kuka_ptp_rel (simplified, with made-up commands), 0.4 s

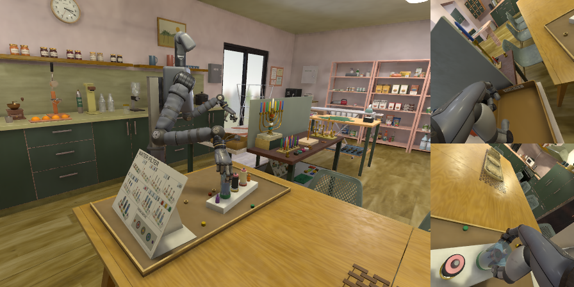R joints -28 20 34 119 -1 -85 62, 265 -550 912, 1 1 -100, 15 -99 -1, 46, tips 15 17 124, 24 77 125, 7 77 125, -10 40 61, -21 39 56. L joints 4 32 11 117 51 -88 -21, 460 320 1017, 0 0 -100, -86 51 0, 28, tips 16 -17 107, 16 -77 108, 6 -44 74, -10 -41 66, -21 -39 59. Torso joints 838. Base. Camera 55 -1550 1361, 14 95 -27, 99 -14 3

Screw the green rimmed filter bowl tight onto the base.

R: PTP_REL {A1 12.51, A2 -3.36, A3 -1.17, A4 -5.72, A5 -13.04, A6 -16.92, A7 14.78}
R: GRIP(30.5)
R: SET_thumb({thumb_x -1.0, thumb_y -5.3, thumb_z 1.7})
R: SET_index({index_x 0.1, index_y 2.4, index_z -0.2})
R: SET_middle({middle_x 0.2, middle_y 4.2, middle_z 1.2})
R: SET_ring({ring_x 0.1, ring_y -0.1, ring_z -2.4})
R: SET_little({little_x -0.6, little_y -0.4, little_z -2.0})
L: PTP_REL {A1 -0.14, A2 0.00, A3 0.11, A4 0.07, A5 0.04, A6 0.05, A7 -0.05}
L: GRIP(28.1)
